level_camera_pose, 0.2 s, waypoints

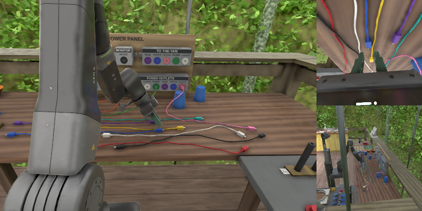R 9 390 602, 52 85 9, -17 0 98, 24. Base. Camera 443, 1 46 89, 100 -2 0
R502598401552585509483500598024 B500500500

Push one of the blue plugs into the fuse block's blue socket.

R502599400552585509483500598020
